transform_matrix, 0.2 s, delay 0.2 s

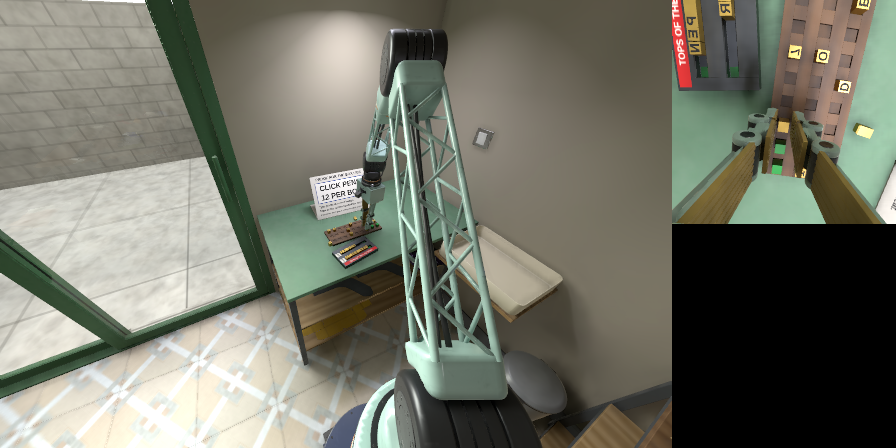R 781 -380 60, -1 1 -100, 100 -1 -1, 19. Base. Camera 56 171 804, 68 -35 -64, -46 -89 0
matrix: 0.012 1.000 -0.010 0.781 1.000 -0.012 0.011 -0.380 0.011 -0.011 -1.000 0.060; gripper: 0.019
base: 0.000 0.000 0.000

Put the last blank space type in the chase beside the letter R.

matrix: 0.019 1.000 0.005 0.781 1.000 -0.019 -0.001 -0.379 -0.001 0.005 -1.000 0.053
